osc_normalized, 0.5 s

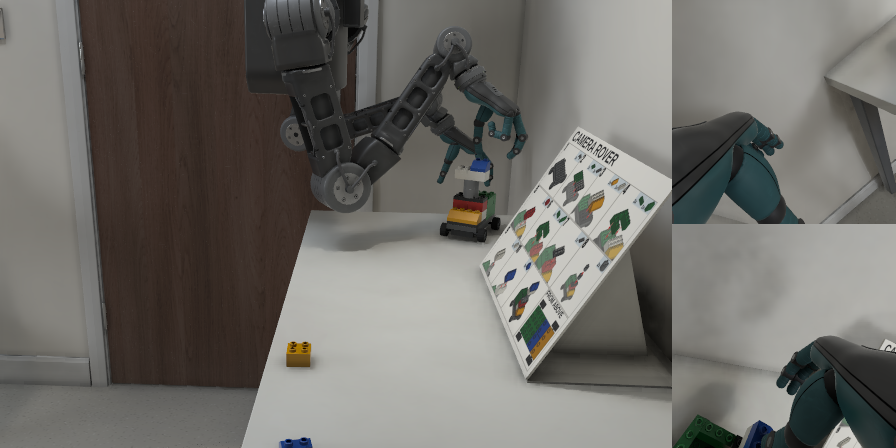R 421 -110 186, -1 0 -100, 94 -34 -1, 52, tips 14 10 125, 24 77 125, 7 78 126, -10 40 66. L 360 232 41, 1 0 -100, -100 0 -1, 96, tips 15 12 123, 21 -106 124, 4 -106 125, -13 -107 122. Base. Camera 359 -1556 449, -17 94 -29, 98 18 1

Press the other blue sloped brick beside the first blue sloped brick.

[-0.007, -0.035, 0.055, 0.000, 0.001, -0.013, 0.03, 0.003, 0.017, -0.003, 0.000, 0.000, 0.000, 0.000, 0.000, 0.000, 0.000, 0.000, 0.000, 0.000, 0.000, 0.000, 0.000, 0.000, 0.000, -1.00, 0.000, 0.000, 0.000, 0.000, 0.000, 0.000, 0.000, 0.000, 0.000, 0.000, 0.000, 0.000, 0.000, 0.000, 0.000]
